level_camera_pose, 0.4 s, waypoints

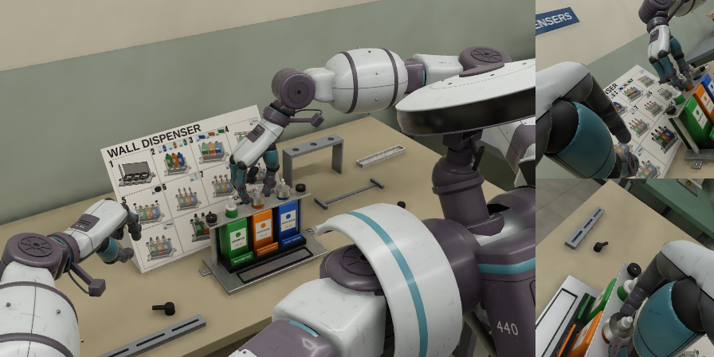R -41 703 1092, 2 100 0, -87 2 -49, 16, tips 21 32 154, 23 82 155, 9 54 93. L -273 657 854, 19 81 55, -27 58 -77, 4, tips 21 -41 153, 24 -76 155, 8 -54 93. Base. Camera 1671, -1 52 85, 100 2 0
R490676523502600500413502451016t500500500i500500500m500500500 L432664464519581555473558423004t500500500i500500500m500500500 B500500500

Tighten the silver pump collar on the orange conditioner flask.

R490676523501600500400501505000t502512497i502488497m500499496 L432664463519581555473558423004t500499500
